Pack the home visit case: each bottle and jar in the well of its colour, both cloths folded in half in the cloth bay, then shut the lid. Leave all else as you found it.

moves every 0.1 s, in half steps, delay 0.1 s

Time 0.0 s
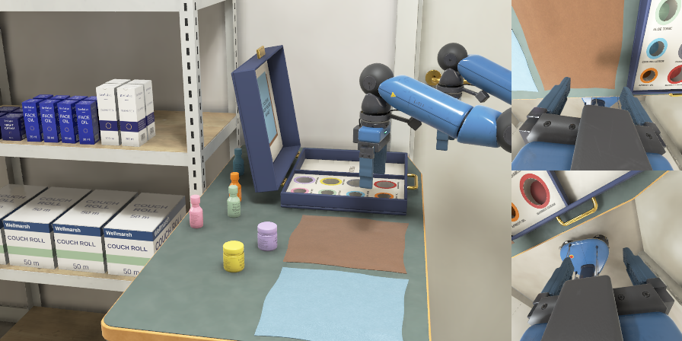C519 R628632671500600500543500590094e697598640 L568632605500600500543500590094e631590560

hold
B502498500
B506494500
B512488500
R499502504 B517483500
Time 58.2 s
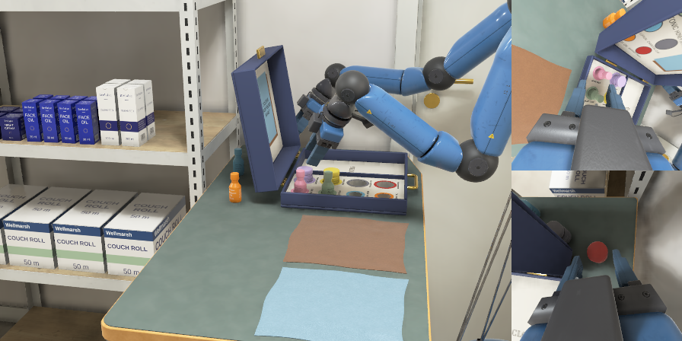C519 R527647755439579497496501600058e634593719 L533626632465582545501453588040e623617595

R487514499 L477490478520484490500
R487516499 L477492478518486490500
R487514499 L477492480516486490500
R490514500 L480492482516486490500
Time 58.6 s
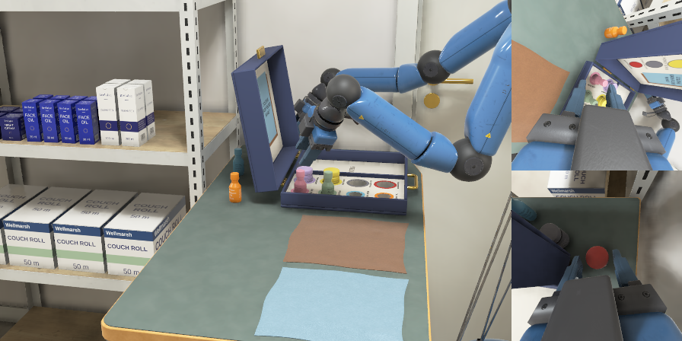C519 R524651755439579497496501600058e630588720 L528624628466578552486441580040e618616593

R492512500 L483492485512488491500
R496510499 L487494488511490494500
R498506500 L492496491507494496500
R498502500 L495498495504496499500
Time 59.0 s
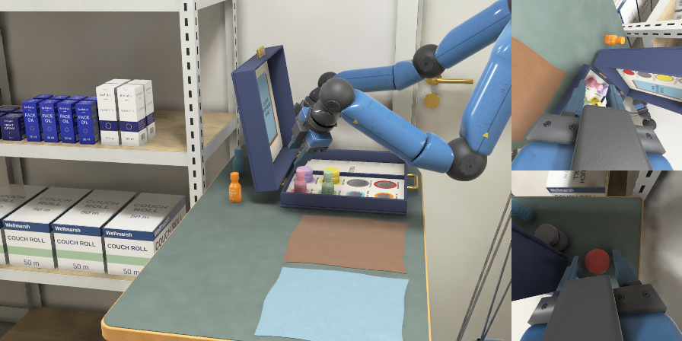C519 R523653755439579497496501600058e627584721 L524622625466575556476435572040e615615592

L500498498502498500500
R500500500
hold
hold
R500498500500500500497
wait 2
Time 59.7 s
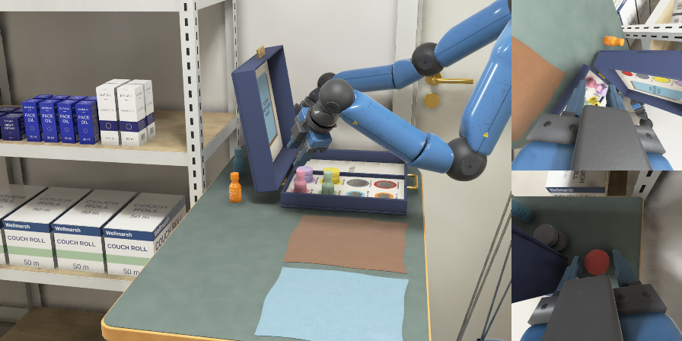C519 R522654755439579497496501600058e626583722 L524622624466575557475434571040e615615591

hold
R500500500500500500497
hold
R502500500500500502497
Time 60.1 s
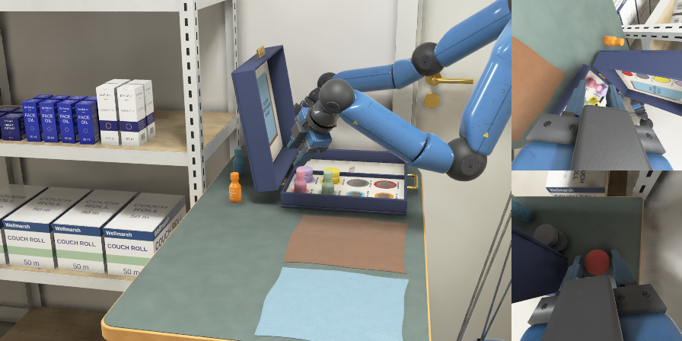C519 R522654755439579497496501600052e626583722 L524622624466575557475434571040e615615591

R502500500
R500500500500500500497
R500498500
R500498500500500500497
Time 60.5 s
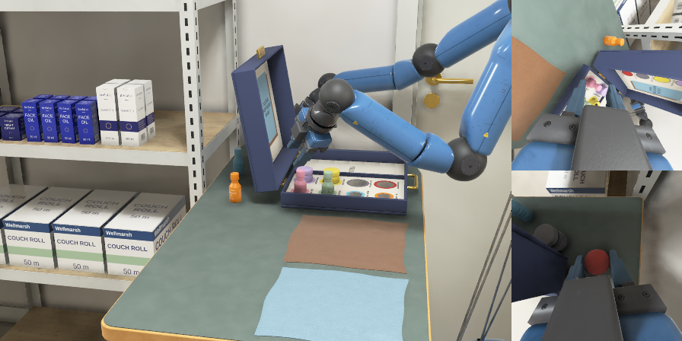C519 R522654755438579497496501600046e626583722 L524622624466575557475434571040e615615591

hold
R500500500500500500497
hold
hold
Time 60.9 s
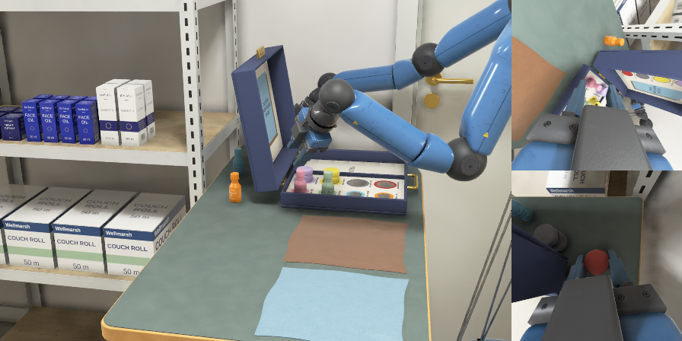C519 R522654755439579497496501600043e626583722 L524622624466575557475434571040e615615591

hold
R500494500
R500486500
R500476500
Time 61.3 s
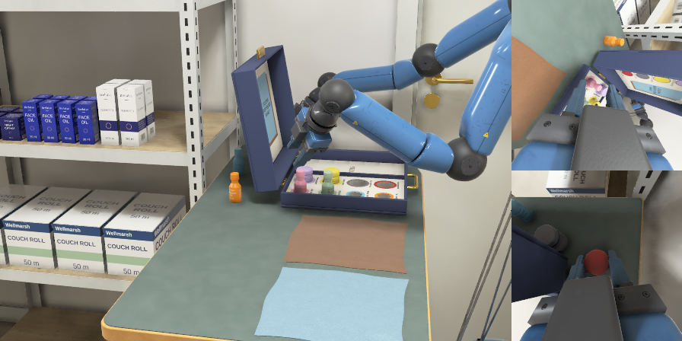C519 R522653755439579497496501600043e627583722 L524622624466575557475434571040e615615591

R502466500
R504454499
R506448499
R517450492
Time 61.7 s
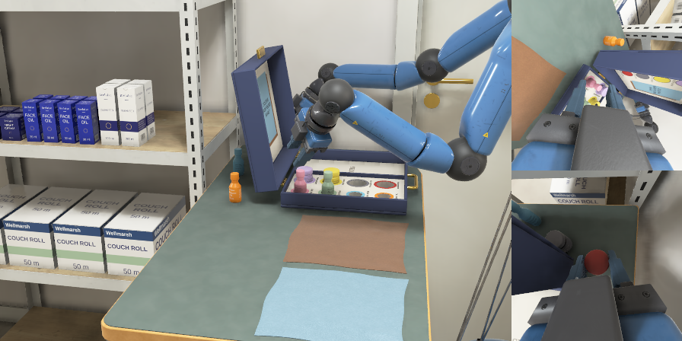C519 R523644755439579497496501600043e629587720 L524622624466575557475434571040e615615591

R530454487
R550466483
R567476477502500500500
R578482473
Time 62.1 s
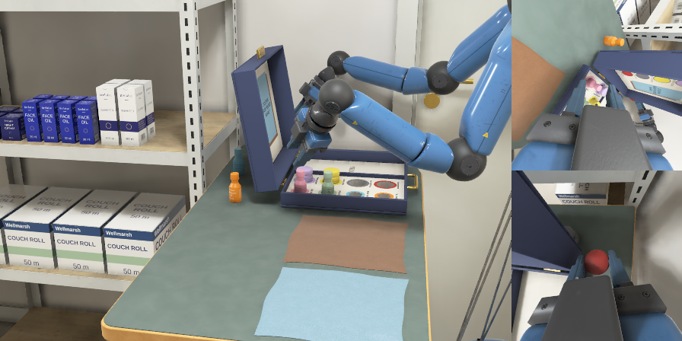C519 R531636752439579498497500600043e636596717 L524622624466575557475434571040e615615591

R581484468
R578486465
R576488461500500500500
R570492456
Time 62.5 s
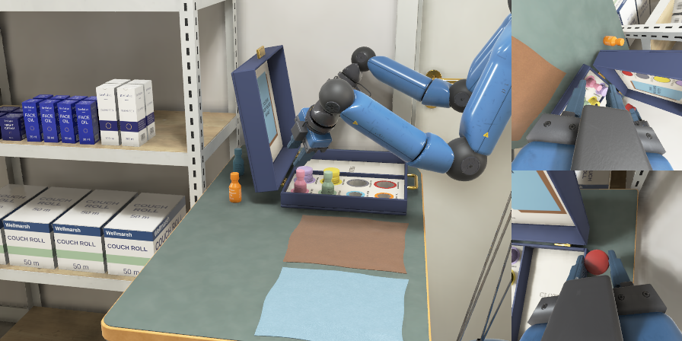C519 R549632744439579499497499600043e651608710 L524622624466575557475434571040e615615591

R565496449
R561498442500496500500
R556500437
R550502430498496500500
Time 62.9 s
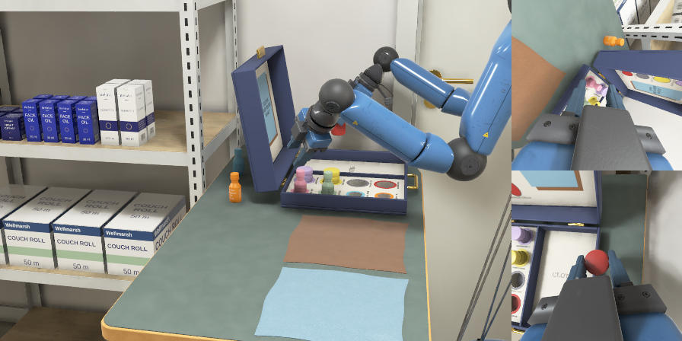C519 R563631732439579498496499600043e664615702 L524622624466575557475434571040e615615591

R547504424498494500500
R544506421
R542508421500496498500
R542506421500494498500
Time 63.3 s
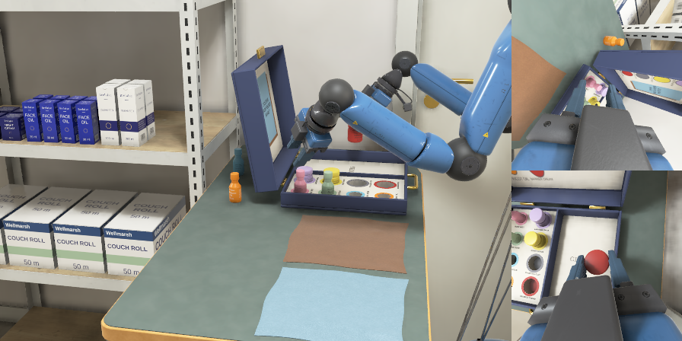C519 R573632715439579496493500600043e676619694 L524622624466575557475434571040e615615591

R542506421
R540506420498496500500
R534508419498496500500
R526508419498496500500
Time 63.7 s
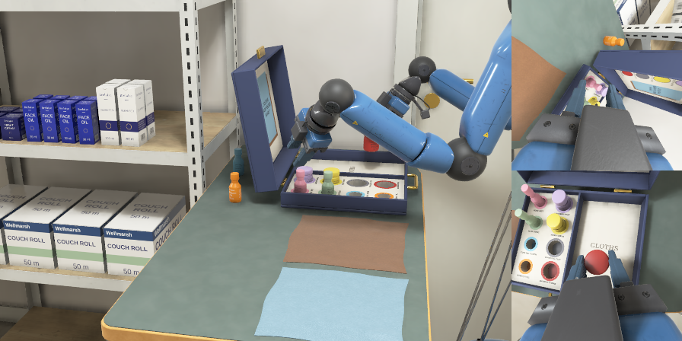C519 R582633697439579494490500599043e688620689 L524622624466575557475434571040e615615591

R519508418
R511510418500498500500
R505510419
R502510422
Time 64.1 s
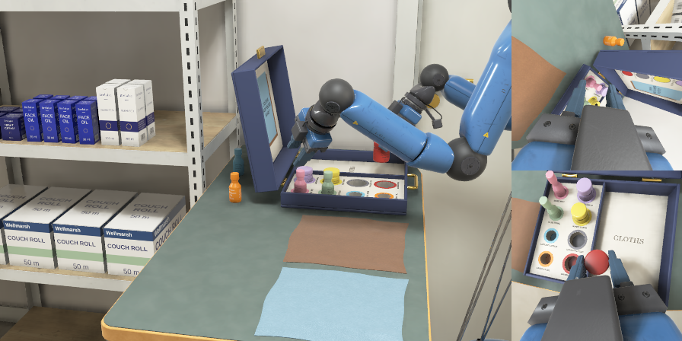C519 R585636679439579493488500599043e695620689 L524622624466575557475434571040e615615591

R497510427
R497510437
R499510447
R499516465
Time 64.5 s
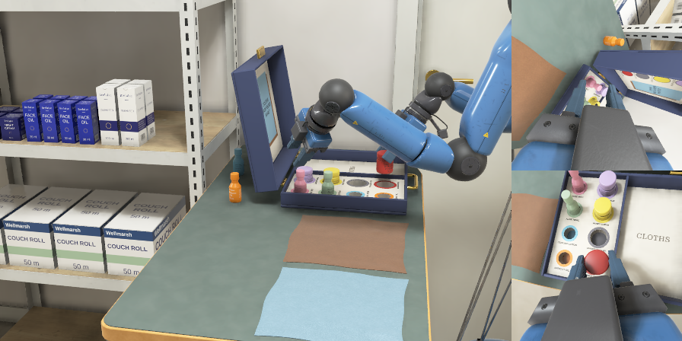C519 R585638664439579493488500599043e693620689 L524622624466575557475434571040e615615591

R499522484
R501518496
R502512500
R500506500
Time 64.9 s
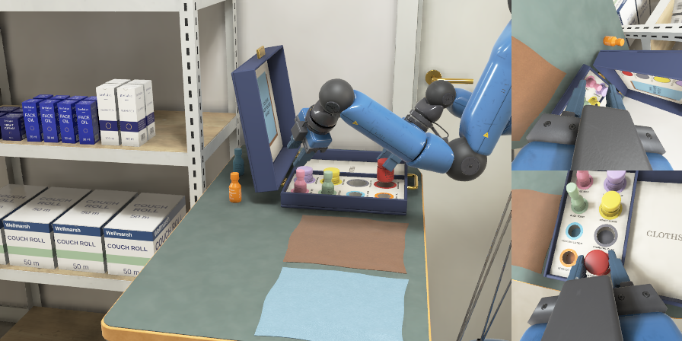C519 R585642660439579493488500599043e692620689 L524622624466575557475434571040e615615591

hold
hold
hold
R502502502
R503504503
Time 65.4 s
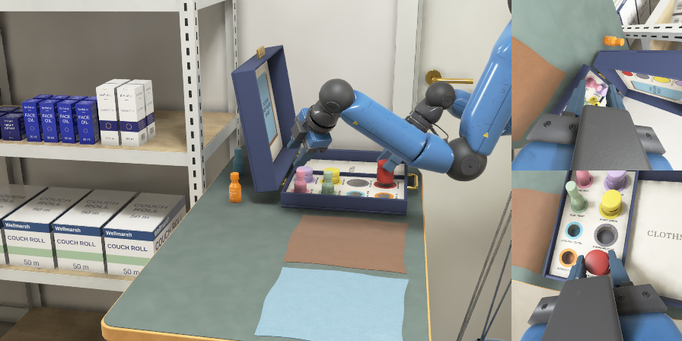C519 R584643660439579493488500599043e693620689 L524622624466575557475434571040e615615591

R501508504
R500512502
R502514500
R502514500
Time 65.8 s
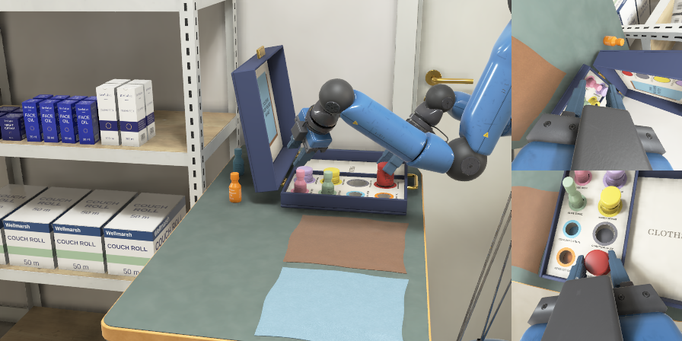C519 R585645661439579492488500599043e693620689 L524622624466575557475434571040e615615591

R500514502
R500514502
R502514500
R502514500
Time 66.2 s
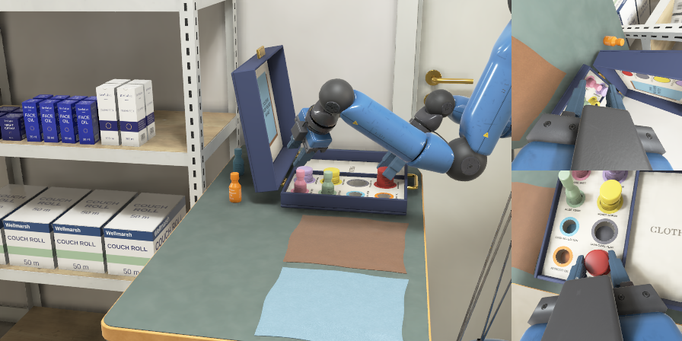C519 R585649661439579493488500599043e694620689 L524622624466575557475434571040e615615591

R500510500
R500506500
hold
hold
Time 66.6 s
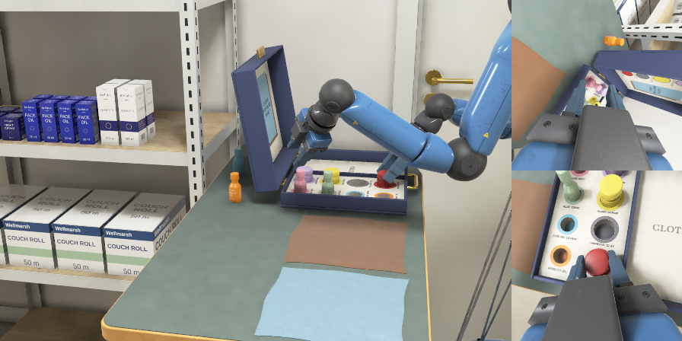C519 R585651661439579493488500599043e695620690 L524622624466575557475434571040e615615591

R500500500500500500512
hold
hold
hold
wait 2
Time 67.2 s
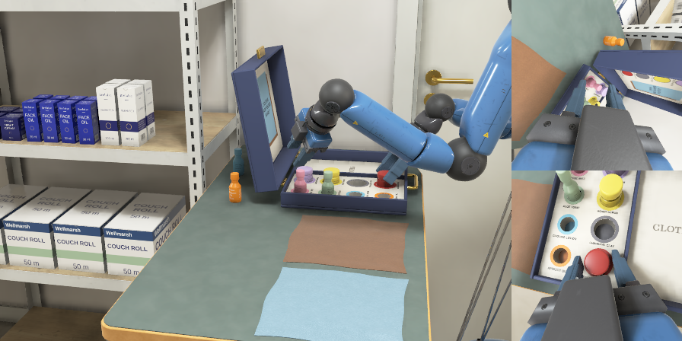C519 R585651661439579493488500599055e695620690 L524622624466575557475434571040e615615591

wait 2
R502492500
R504482499
R506470501
R509458502
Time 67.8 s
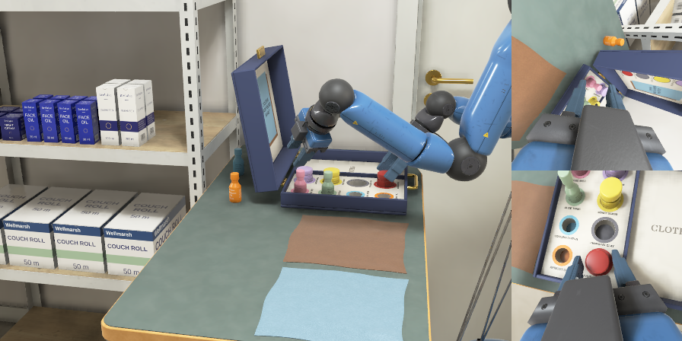C519 R585648661439579493488500599055e695620690 L524622624466575557475434571040e615615591

R512452508
R512450516
R512462536499504496500
R513478559499510494500
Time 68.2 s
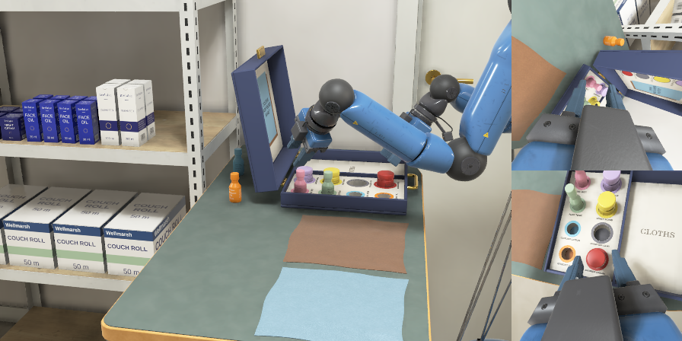C519 R588638664439579493489501599055e695620689 L524622624466575557475434571040e615615591

R512492573501512494500
R509500582501512494500
R510502586500512492500
R512502585500512492500
